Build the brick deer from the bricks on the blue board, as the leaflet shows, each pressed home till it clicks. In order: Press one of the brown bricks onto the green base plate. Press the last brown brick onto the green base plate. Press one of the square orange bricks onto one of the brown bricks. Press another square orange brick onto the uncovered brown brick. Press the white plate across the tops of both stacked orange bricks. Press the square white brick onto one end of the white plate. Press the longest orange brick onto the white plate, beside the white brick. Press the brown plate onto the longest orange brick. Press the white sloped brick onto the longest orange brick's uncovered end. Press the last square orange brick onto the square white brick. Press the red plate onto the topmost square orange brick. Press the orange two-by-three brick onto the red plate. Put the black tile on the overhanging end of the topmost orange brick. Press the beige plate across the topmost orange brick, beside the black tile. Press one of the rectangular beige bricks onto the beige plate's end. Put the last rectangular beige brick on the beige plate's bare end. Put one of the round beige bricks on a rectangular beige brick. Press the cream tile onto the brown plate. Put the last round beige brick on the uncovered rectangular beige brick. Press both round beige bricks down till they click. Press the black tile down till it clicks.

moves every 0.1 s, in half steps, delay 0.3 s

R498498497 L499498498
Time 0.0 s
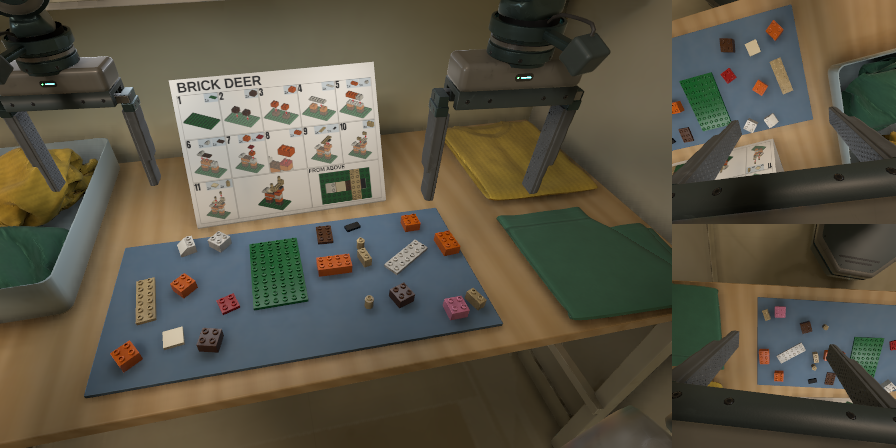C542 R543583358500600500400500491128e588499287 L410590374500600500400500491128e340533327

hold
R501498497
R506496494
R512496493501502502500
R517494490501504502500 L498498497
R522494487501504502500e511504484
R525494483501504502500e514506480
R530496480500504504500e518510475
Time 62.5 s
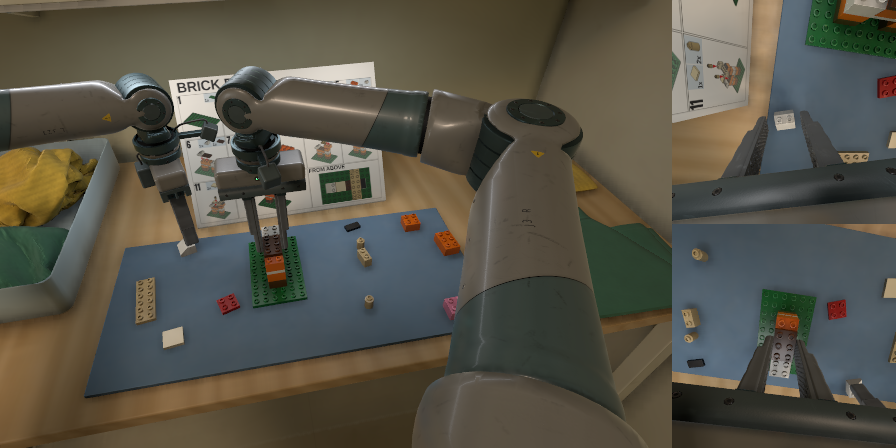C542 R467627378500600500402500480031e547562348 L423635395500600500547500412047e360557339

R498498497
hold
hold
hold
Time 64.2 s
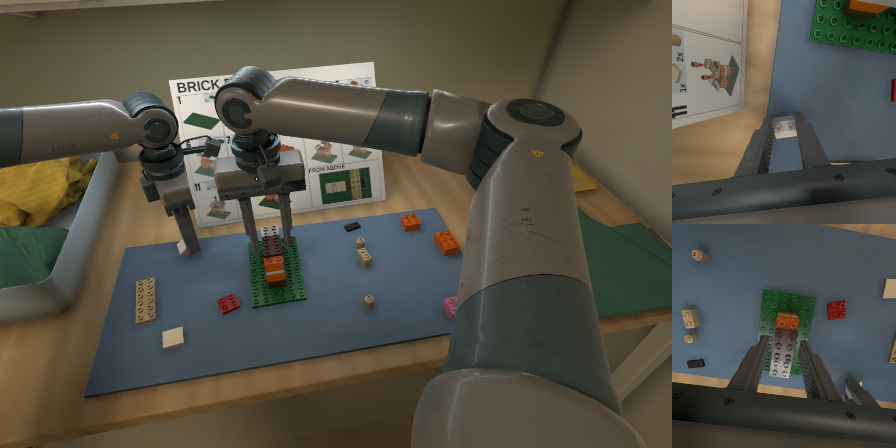C542 R467627377500600500402500480044e547562348 L423643395500600500547500412030e360561339

R592452541 L506416494502486499500
R618472553e569490468 L523382484500464500500
R627484557500500500504e565494468 L545372473498444501500
R629494560e560500469 L569386459498428501500
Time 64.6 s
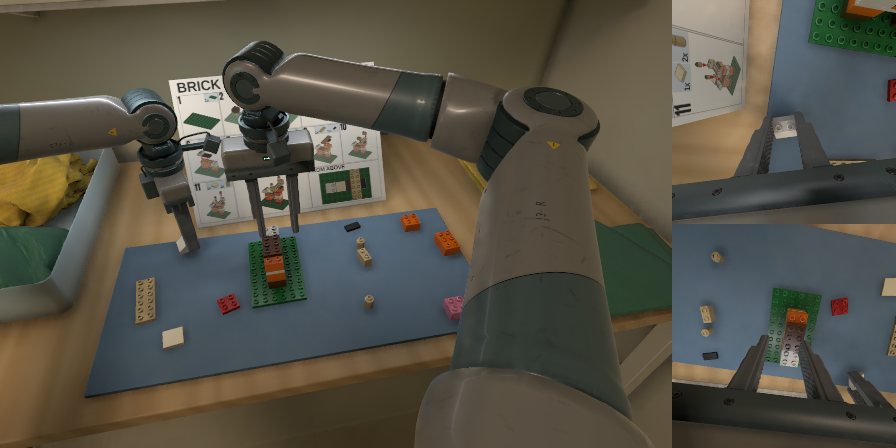C542 R473619380500600500402500480044e550558347 L423639395500600500548500413030e360560339

R629502560e553506471 L584410450498422501500
R629508560e548508471 L597436444500420500500
R628516559e538510477 L604460440500420500500
R625526558e531514482 L608476435500420500500
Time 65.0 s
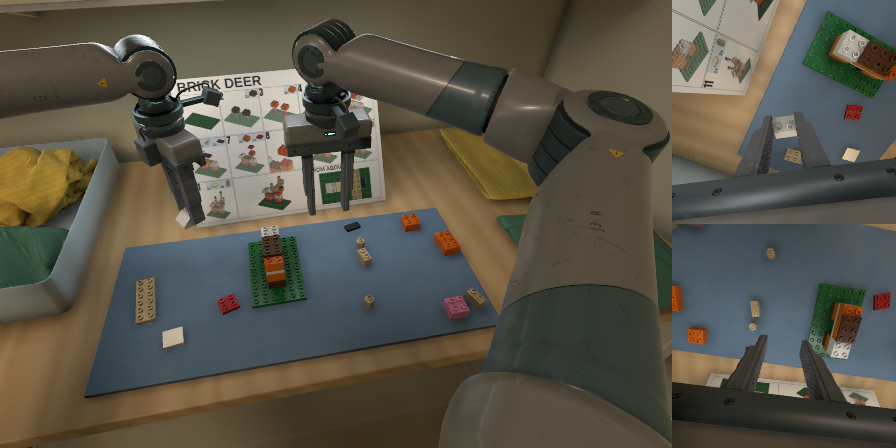C542 R495616391499600500402499480048e562557341 L432619390500600500575500434030e363548339

R620538557 L612492433500420500500
R607554550 L613514432499422498500
R593568542 L609534437499428498500
R565572531 L577554454499446498500
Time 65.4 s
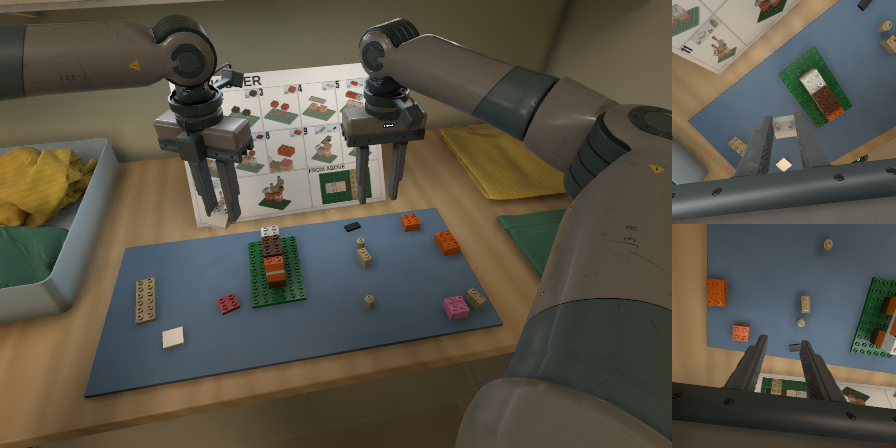C542 R517620402499600499402499480048e570558336 L450612380500600500597501477030e374540340

R541564518 L542562473500468500500
R519542508 L513546487502484499500
hold
L498504497
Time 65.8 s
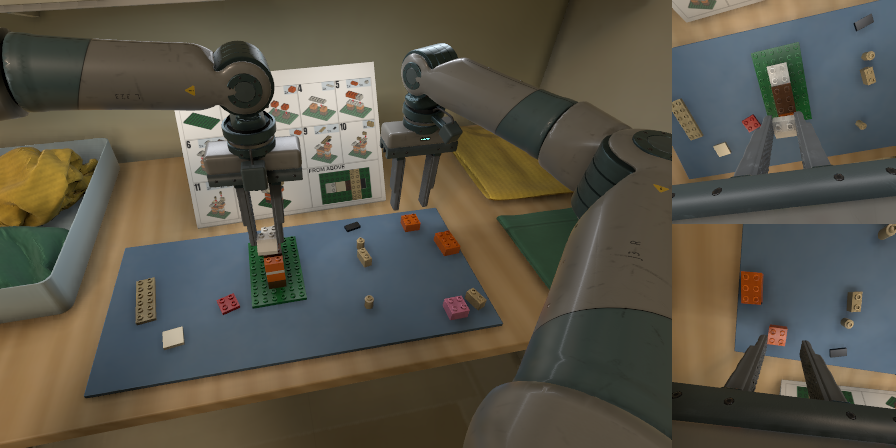C542 R533631409499600499402499480048e573564334 L468619371499600500599501516030e388539341

hold
R499498498
hold
L499498498
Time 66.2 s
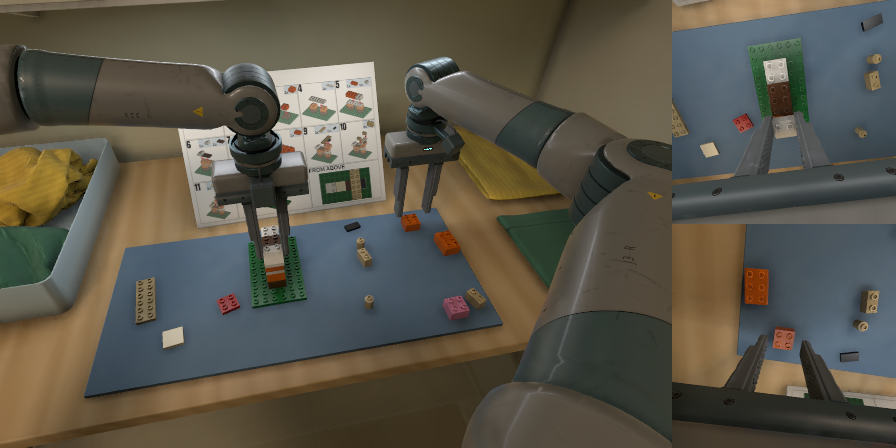C542 R534635410500600500402500480048e574566334 L469623370500600500598500520030e389542342

hold
R496496498
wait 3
L498504497
L497510495
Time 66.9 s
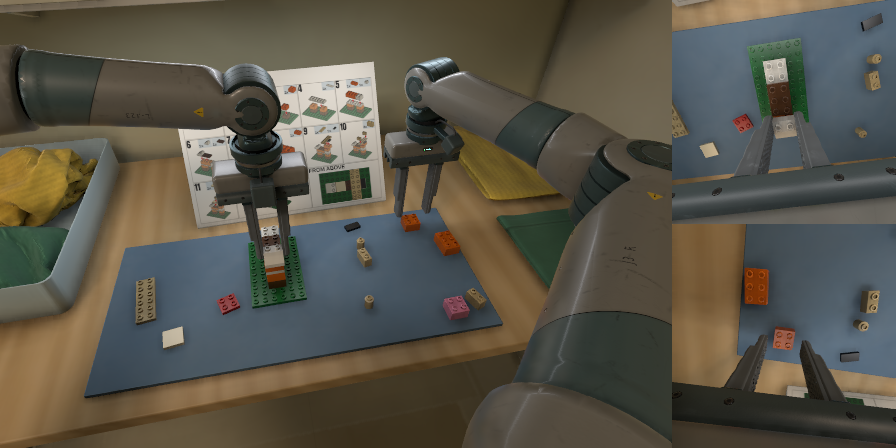C542 R534635410500600500402500480048e573566334 L469623370500600500598500520030e389542342

L498510497
L498504501
L498502504
L496502505
L494502501
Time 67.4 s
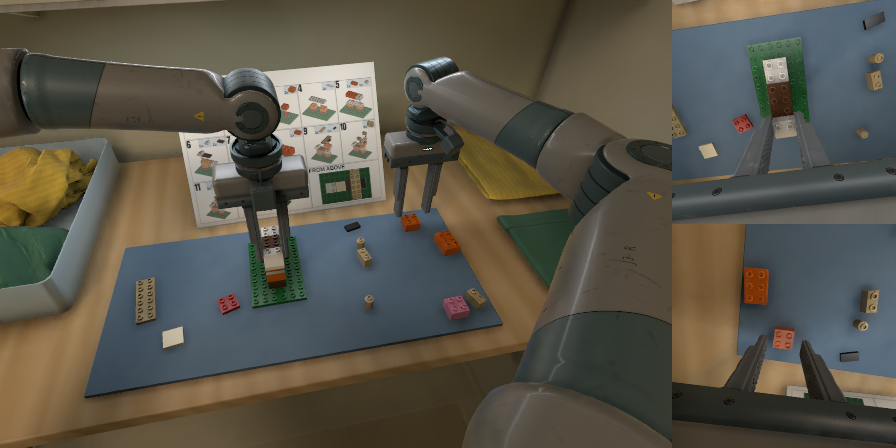C542 R534635410500600500402500480048e573566334 L469625370500600500598500520030e389543342

L493502497
L497504495
L499504494
L500504496
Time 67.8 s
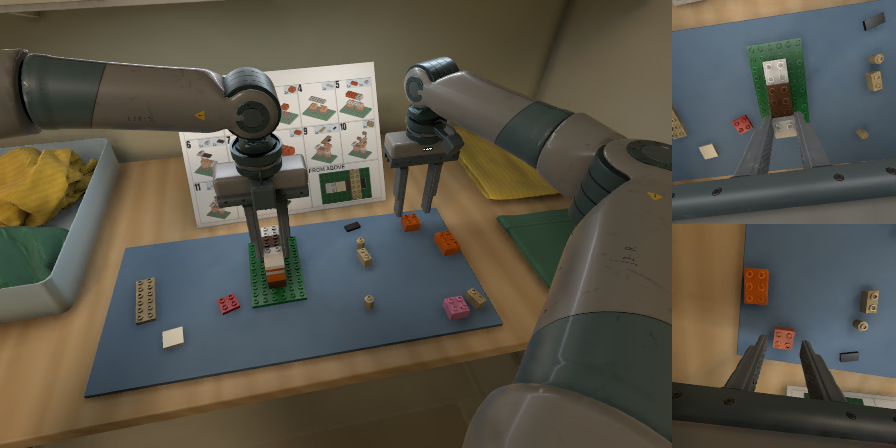C542 R534635410500600500402500480048e573566334 L469625371500600500598500520030e389543342

L499506498
L499510498
L499510498
L499510498
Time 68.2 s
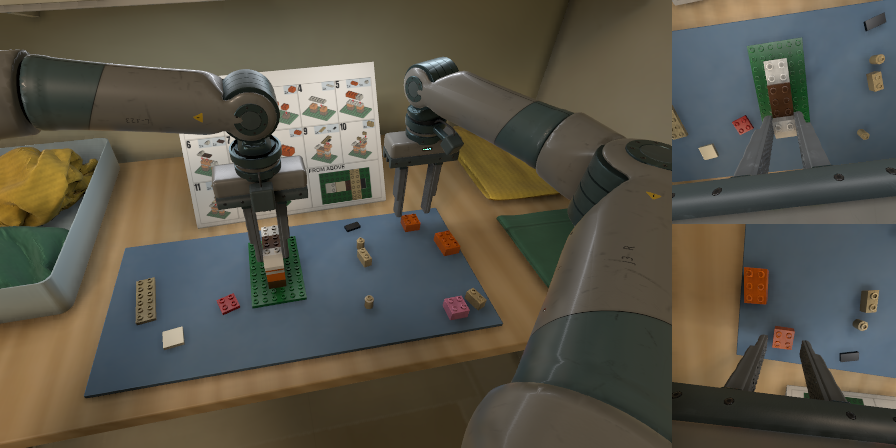C542 R534635410500600500402500480048e573566334 L468625370500600501598500520030e389543342

hold
L499504498
L499500498
hold
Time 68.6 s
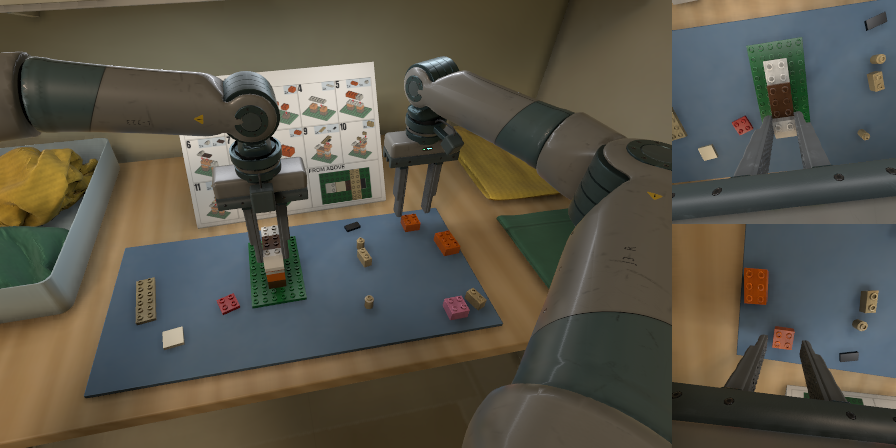C542 R534635410500600500402500480048e573566334 L468626370500600500598500520030e389544342

hold
hold
R499522498
R501544497
R500546496
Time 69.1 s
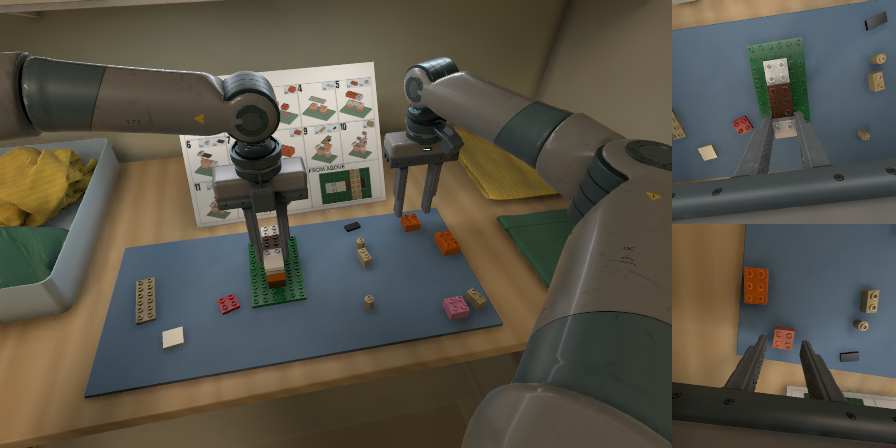C542 R534635410500600500402500480048e573566334 L468626371500600500598500520030e389544342

R499528498
hold
R499502498500498500460 L499500498500500500513
R499498498500498500460
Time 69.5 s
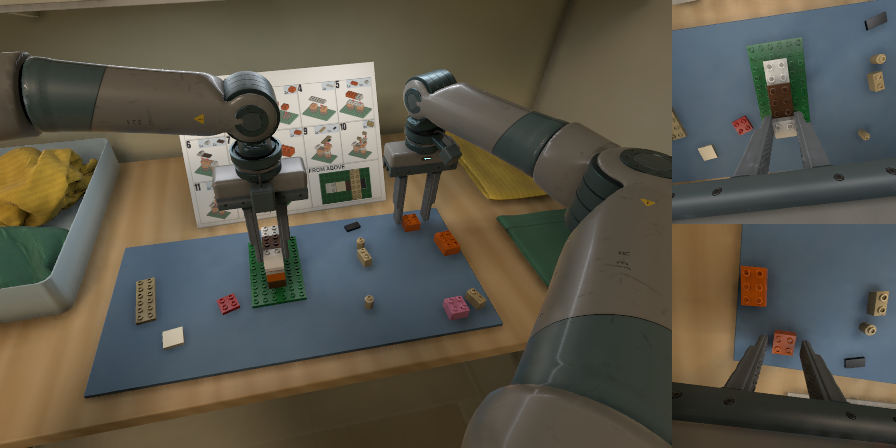C542 R534642410500600500402500480048e573570334 L468626371500600500598500520030e389544342

R499498498500500500460
R496496498502500499490
R496490498502500499490e496490505 L498490497
R490464494500500500490 L494460494e499474494
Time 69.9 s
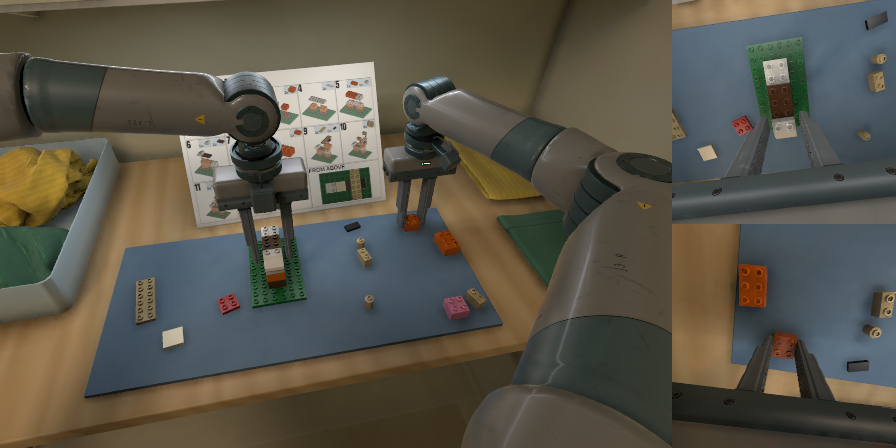C542 R534643410500600500402500479031e573570334 L468626371500600500598500520043e389544342

R479434492 L483432487500498500500e485456490
R449414481 L446430465500494500500
R418412472 L408454439500490500500
R393422466 L379488423500486500500
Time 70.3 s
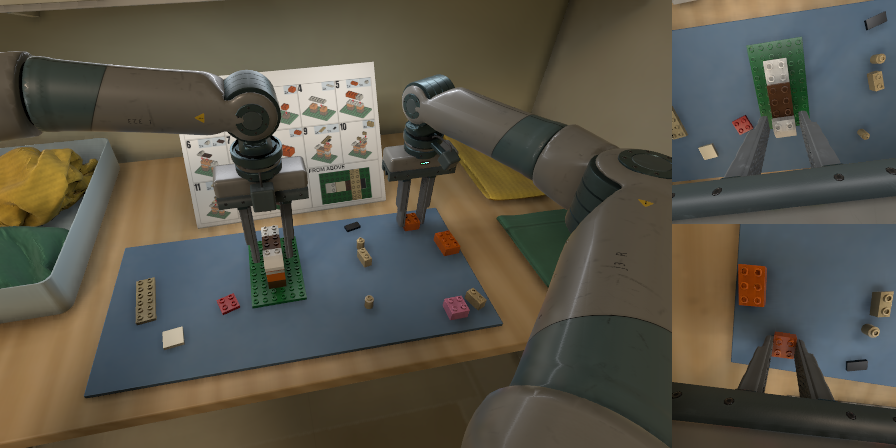C542 R533640410500600500402500479031e573566334 L468623370500600500598500520043e388540341

R380432462499500498500 L375518419499484498504
R375446458 L388550425497482499500
R369456457 L407574434498484501500
R368466458e435486536 L436582452498488501500
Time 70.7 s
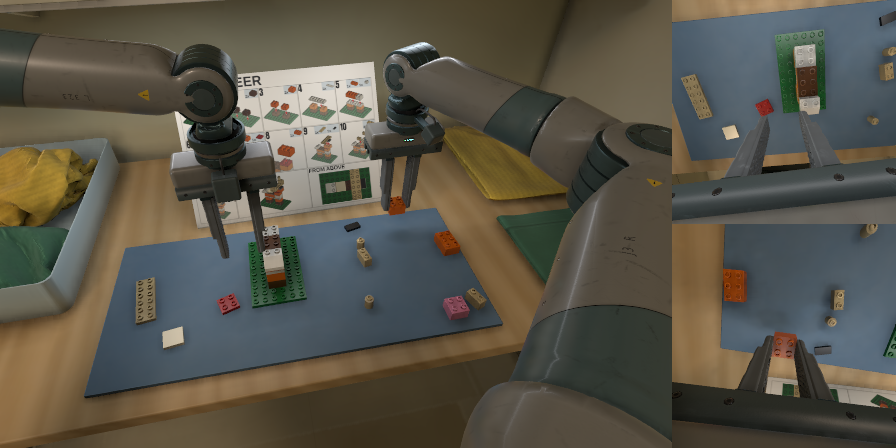C542 R522627406500600501402500480031e571562336 L456615362500600501597500525043e375535339

R367474456e429482538 L461576470498492501500
R366482454 L479550485
R366490454
R369500457
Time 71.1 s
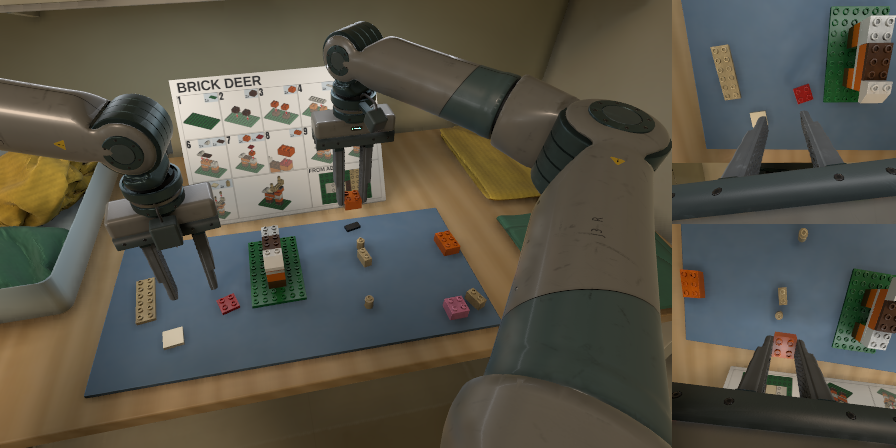C542 R497618398501600500402501480031e559557343 L438628350500600501594499535047e356540336

R381510461
R413526471
R446538479
R475530489e484516505
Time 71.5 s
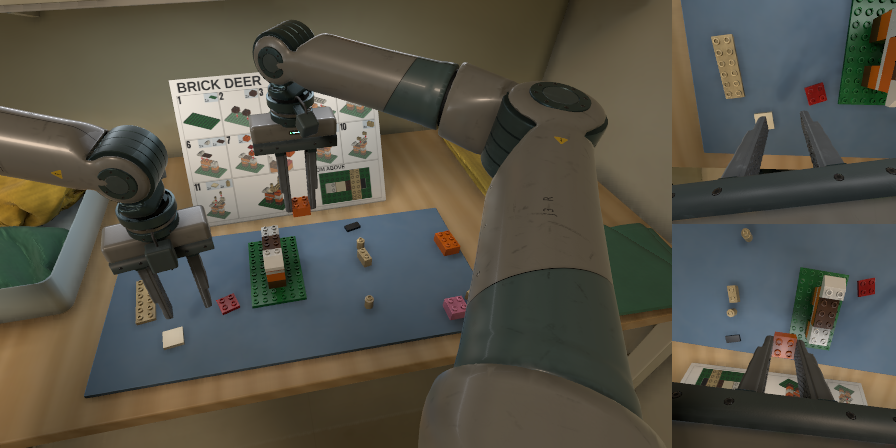C542 R474617391501600500402501480031e545557349 L437633349500600500593500536047e356542336

Re494504501
R499502498
L499498498500498500500
hold
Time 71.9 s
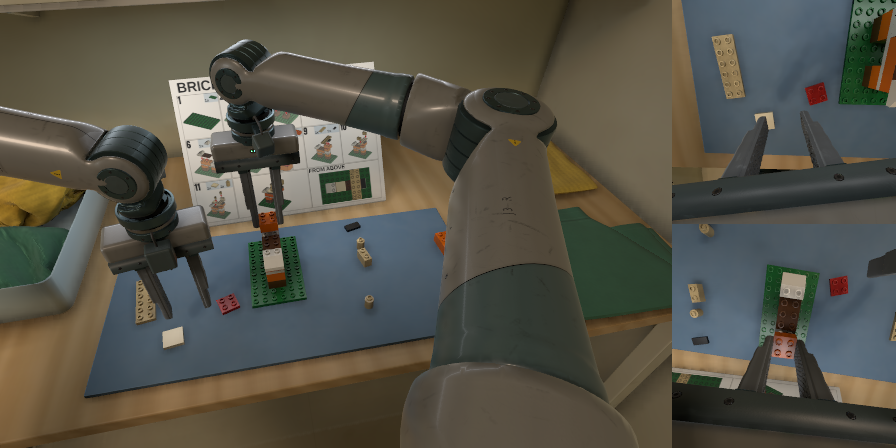C542 R464623388501600500402500480031e540560351 L436633349500600500593500536047e356542336

hold
hold
hold
hold
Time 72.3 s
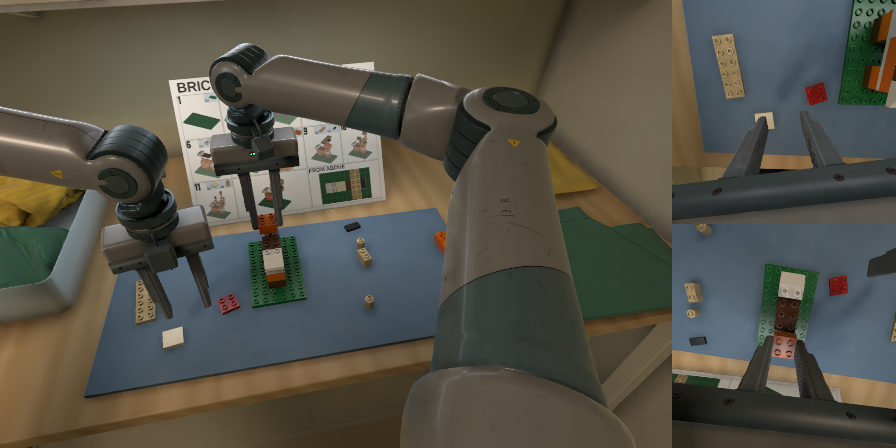C542 R464623388500600500402500480031e540559350 L436632349500600500593500537047e356542336

R502500496
hold
hold
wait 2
R500502500
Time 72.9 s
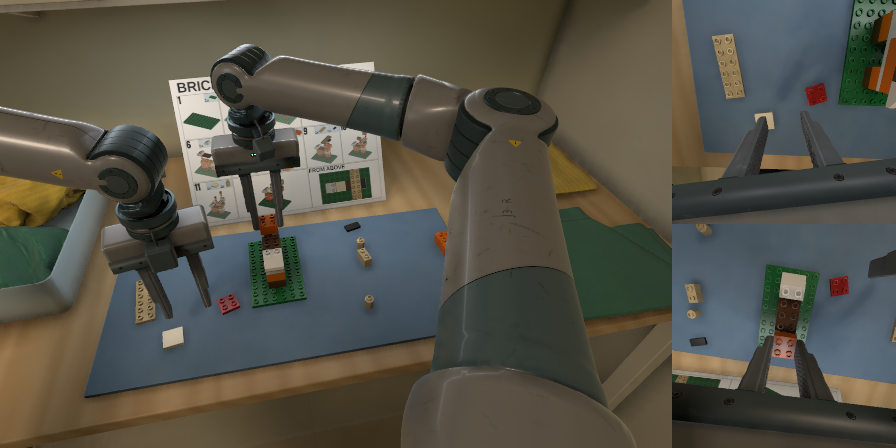C542 R465623388500600500402500480031e541559350 L436632349500600500593500537047e356542336

R501504502
R499506498
R499502494
R499500491
R502500492
R503500498
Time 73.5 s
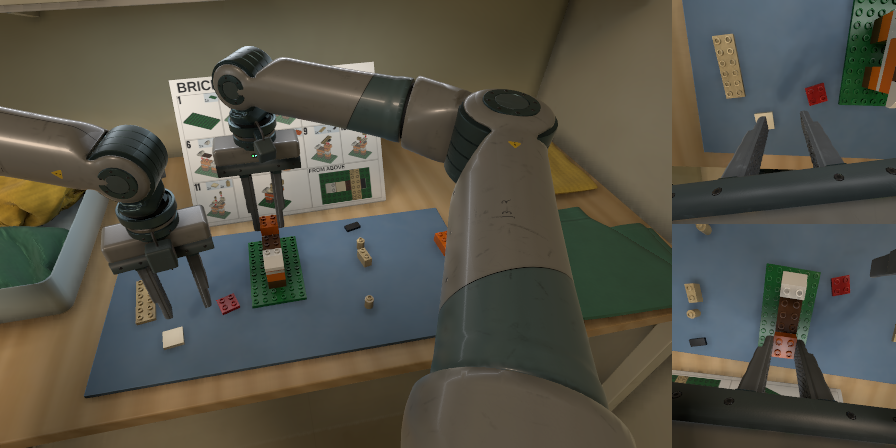C542 R465624388500600500402500480031e541560350 L436633349500600500593500537047e356542336

R503500501
R500500504
R499500505
R498504501
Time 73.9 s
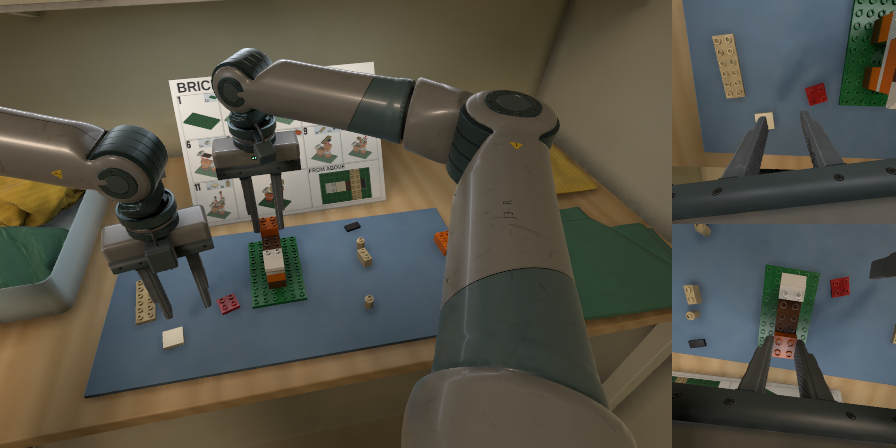C542 R465624387500600500402500480031e541560350 L436632349500600500593500537047e356542336

R498508497
R500514496
R500518496
R500518496
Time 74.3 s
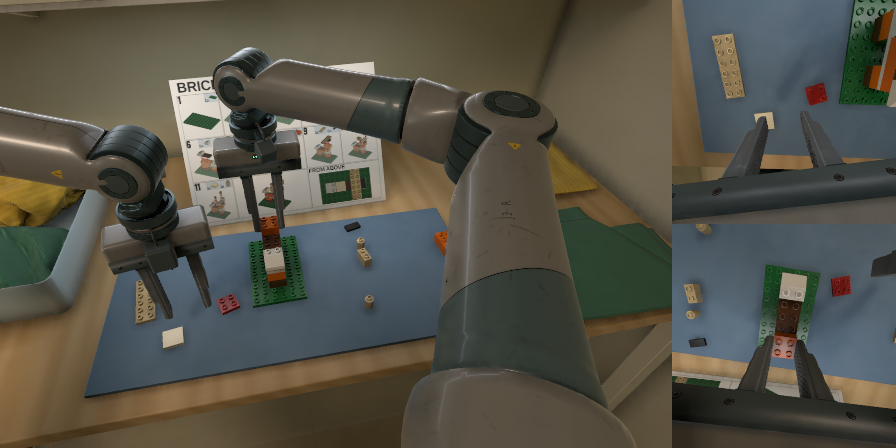C542 R465625388500600499402500480031e541560350 L436632349500600500593500537047e356542336

R500512496
R500506496
R500500496
R500498496
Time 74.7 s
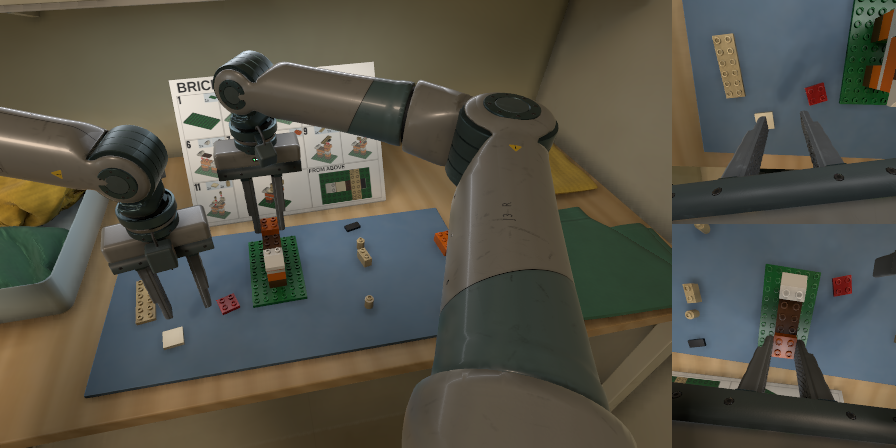C542 R465625388500600500402500480031e541561350 L436632349500600500593500537047e356542336

hold
hold
R500498496500502500513
L501498497
hold
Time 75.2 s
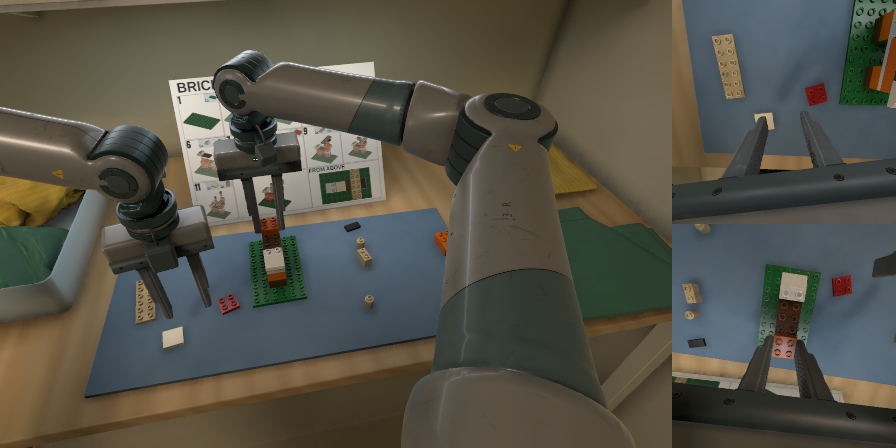C542 R465625388500600500402500480031e541561350 L436633349500600500593500537047e356542336

hold
R499492498
R501462497
R511432498 L504500502
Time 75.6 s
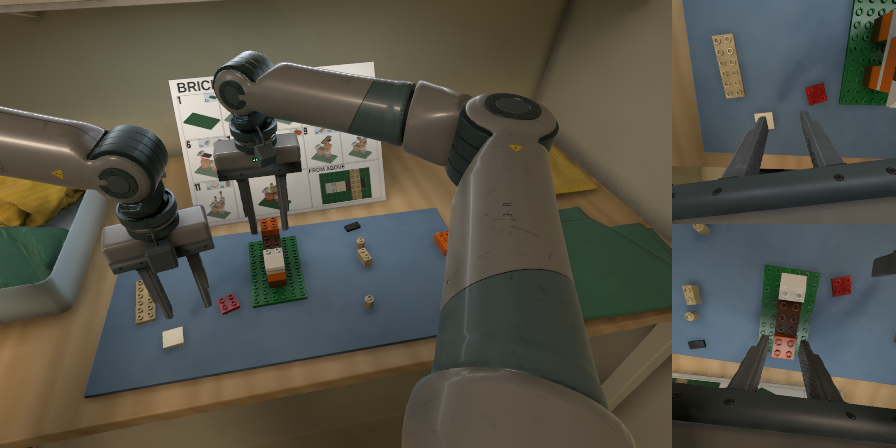C542 R465625388500600500402500481044e541561350 L437632349500600500593500537047e356542336

R548422502500498500500 L528500523500490500500
R590436502e568470473 L553504545500480500500
R626458504500496500500e591478462 L563516555500474500500
R640478505500496500504 L559526551500476500500
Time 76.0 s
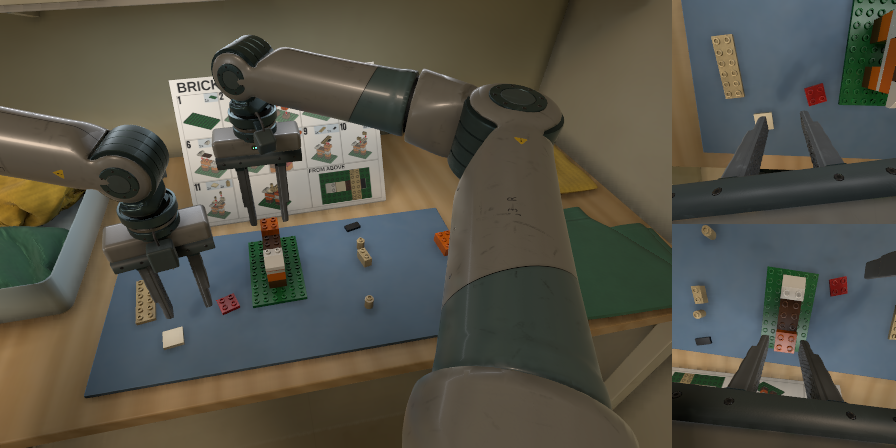C542 R466618388500600500402500480044e542558350 L437633350500600500593500537047e356542336

R645492504 L536524530
R643502505 L515512514
R643510505499498498500
R642518504499496498500e585512443 L499498498
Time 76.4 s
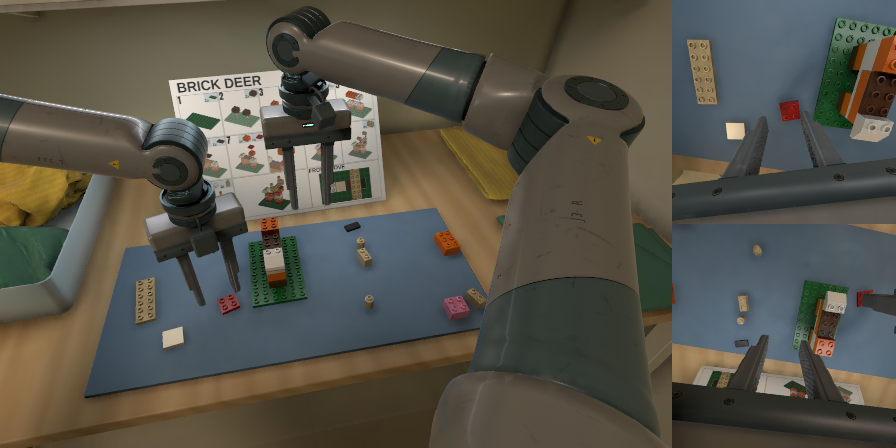C542 R491612389500600500402500478048e561554342 L448636359500600499586501550047e368547340

R640526505
R640534505500496500500
R636544505
R631552505502496499500
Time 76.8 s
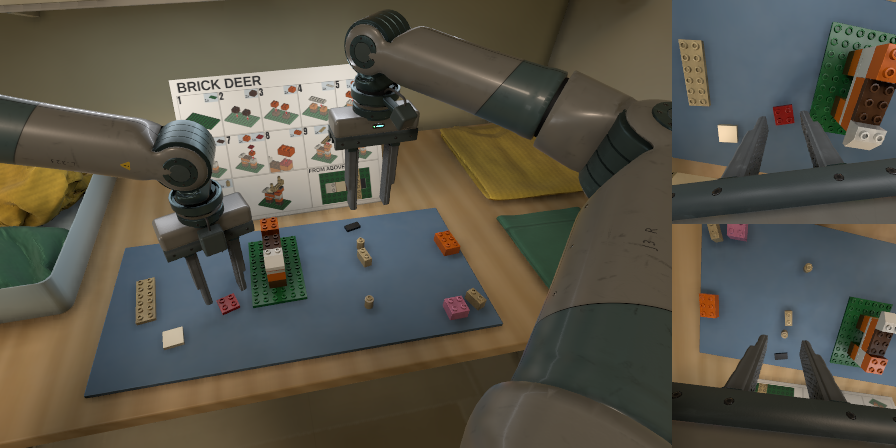C542 R513614390500600500403500477048e573556334 L448637360500600500586500551047e368547340

R620562505
R606568502
R580568501501498497500
R554560500e512522486
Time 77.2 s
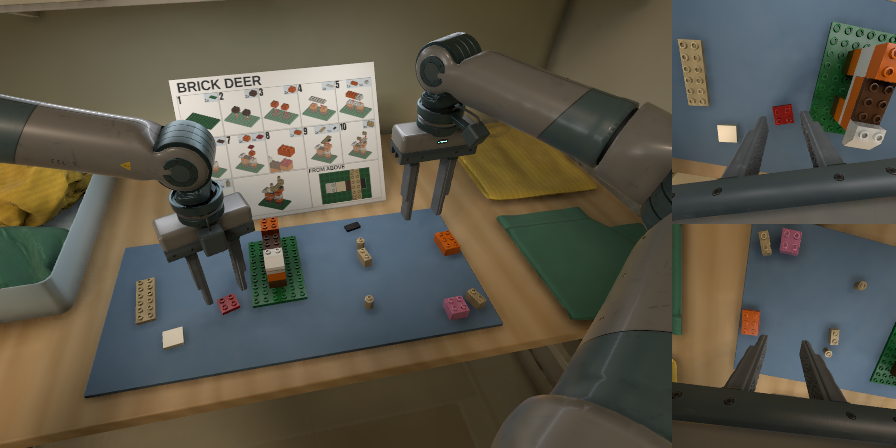C542 R537622392499600500403499474048e586560324 L448637360500600500586500551047e368547340

R526540501e502512496
Re500500500
R501502497
hold
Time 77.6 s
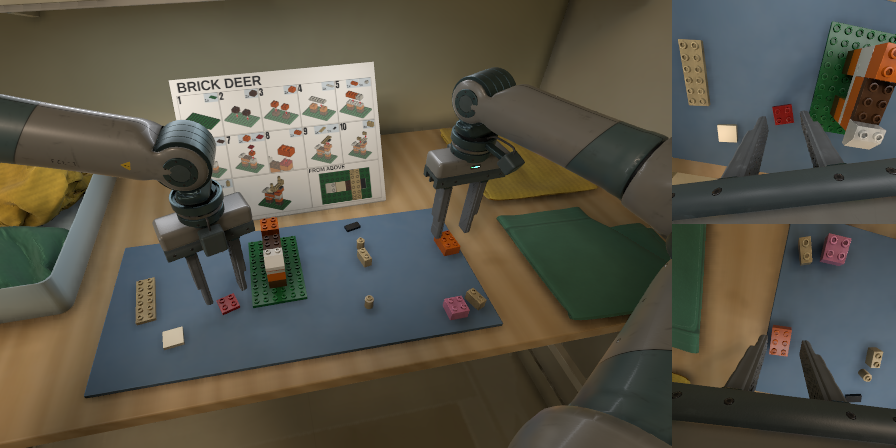C542 R550634393500600500404500473048e591565318 L448637360500600500586500551047e368547340

hold
hold
hold
R496496498
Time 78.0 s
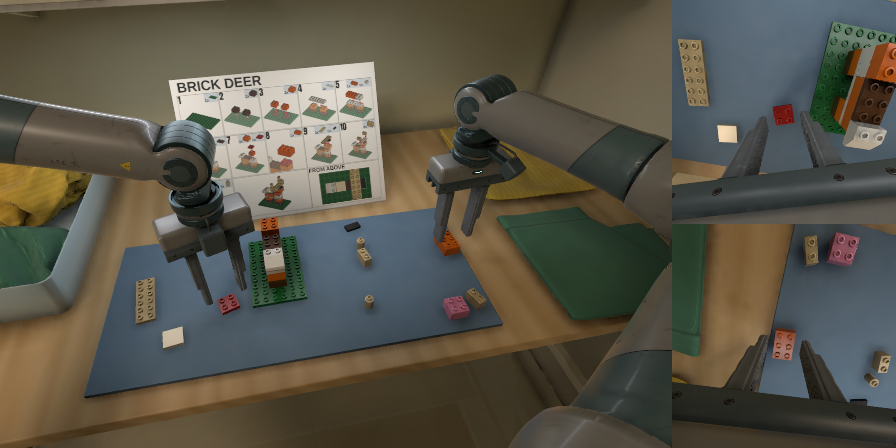C542 R551635393500600500404500473048e592565318 L448637360500600500586500551047e368547340

R495496499 L496498498
hold
R497496499
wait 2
L498524497
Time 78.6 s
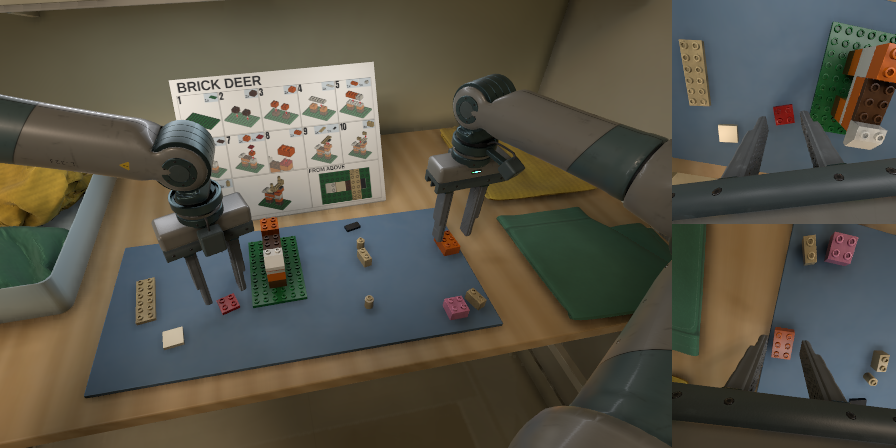C542 R550635393500600500404500473048e591565318 L448637360500600500586500551047e368547340

L498546497
L498548497
L499528498
L501510497
L501502497502498499485
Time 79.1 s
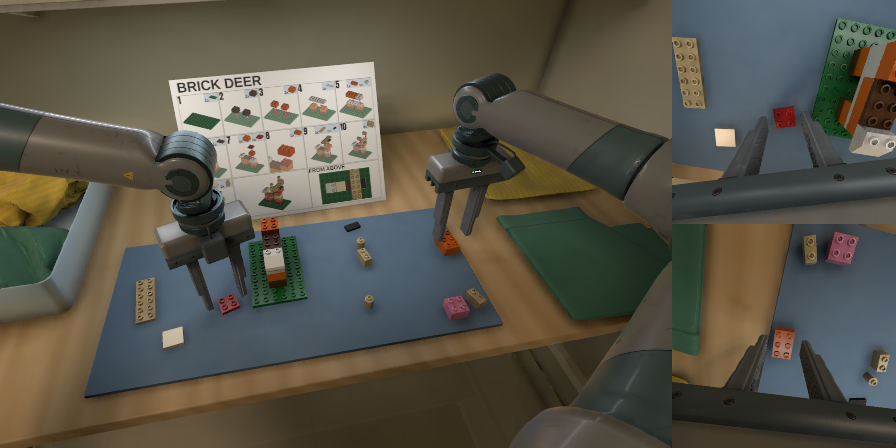C542 R551635393500600500404500473048e591565318 L448642360500600500586500551047e368549340

hold
hold
hold
L496498498500500500467
